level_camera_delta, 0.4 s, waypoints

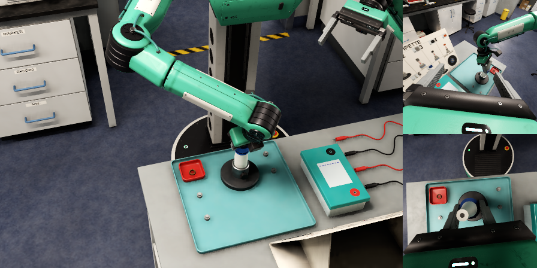R 114 1041 951, -16 88 44, 93 -1 36, 41. L 355 770 1026, -56 49 -67, -75 3 66, 110. Camera 1191, 0 73 69, 100 0 0

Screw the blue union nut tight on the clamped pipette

R499501500500587500492 L500499500500500500500
